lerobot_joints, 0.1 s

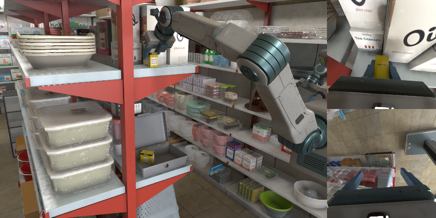R joints 11 113 122 125 -64 120, 443 -390 1312, 28 33 -90, -96 11 -26, 110. L joints 11 134 83 -43 58 -5, 532 582 1596, 74 0 -67, 1 -100 0, 35. Torso joints 844. Camera -363 1070 1682, 81 -51 -29, -53 -85 2
{"right_j1.pos": 11.3, "right_j2.pos": 113.0, "right_j3.pos": 121.7, "right_j4.pos": 125.3, "right_j5.pos": -64.1, "right_j6.pos": 120.0, "right_grip.pos": 100, "left_j1.pos": 11.3, "left_j2.pos": 133.6, "left_j3.pos": 83.5, "left_j4.pos": -43.4, "left_j5.pos": 57.9, "left_j6.pos": -5.2, "left_grip.pos": 32, "t1.pos": 844.3}

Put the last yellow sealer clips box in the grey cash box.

{"right_j1.pos": 11.2, "right_j2.pos": 113.0, "right_j3.pos": 121.7, "right_j4.pos": 125.4, "right_j5.pos": -64.0, "right_j6.pos": 120.0, "right_grip.pos": 100, "left_j1.pos": 11.3, "left_j2.pos": 133.6, "left_j3.pos": 83.5, "left_j4.pos": -43.5, "left_j5.pos": 57.9, "left_j6.pos": -5.1, "left_grip.pos": 26, "t1.pos": 844.3}
